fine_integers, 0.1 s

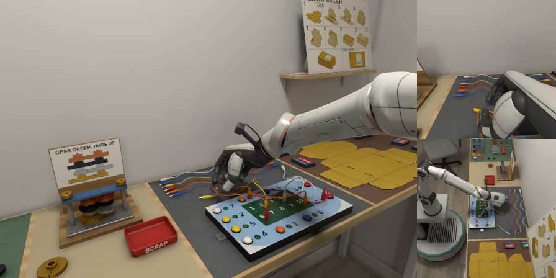R 689 -23 35, 18 53 -83, 95 -32 0, 9, tips 24 45 155, 25 88 157, 9 62 106, -14 57 94, -30 55 85. Base. Camera 90 313 419, 84 -44 -31, -48 -88 -3
68862,-2256,3464,-22029,-15863,-6831,872,2406,4466,15501,2509,8770,15676,880,6165,10556,-1393,5722,9370,-3045,5507,8463,0,0,0

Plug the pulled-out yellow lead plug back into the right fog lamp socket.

69037,-1767,3288,-22036,-15852,-6809,827,2497,4508,15526,2500,8754,15661,863,6114,10519,-1405,5663,9342,-3014,5508,8469,-12,10,2
